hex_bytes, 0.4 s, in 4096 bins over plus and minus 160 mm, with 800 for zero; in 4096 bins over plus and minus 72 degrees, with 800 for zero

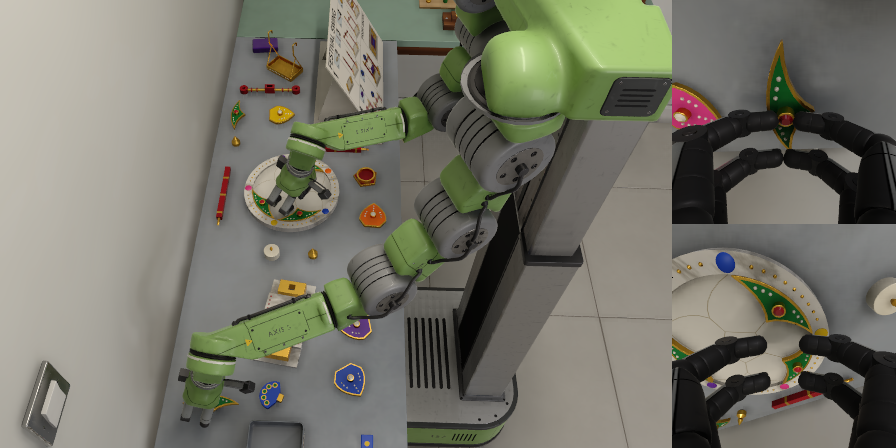R -113 1200 918, -22 97 14, -56 -1 -83, 25, tips 18 -21 131, 18 20 130, -18 20 130, -18 -20 130. L -270 1224 434, -26 97 3, -12 0 -99, 11, tips 18 14 130, 18 -12 131, -18 -8 129, -18 8 129. Base. Camera 1269, 0 82 58, 100 0 0

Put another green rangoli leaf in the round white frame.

44E9465F979B7826B4CC18008008008008008008008008008008008009593FA5EE8B97F5ACEFFF8007EA7F78008287F58008237E98007D37F4800800800
